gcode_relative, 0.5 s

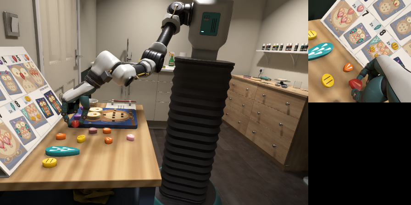R 590 -422 45, 0 0 -100, 57 -82 0, 9, tips 15 30 124, 15 65 125, 7 43 68, -10 40 60, -21 39 55. Base. Camera 1106 -68 305, -94 -17 -28, -20 98 9

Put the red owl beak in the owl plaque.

G91 G1 X-63.5 Y10.6 Z12.9 A-0.2 B0.2 C31.2 S0.0
M100 (middle) 0.1 0.6 -3.9
M100 (ring) 0.1 1.2 -2.5
M100 (little) -0.5 1.5 -2.0
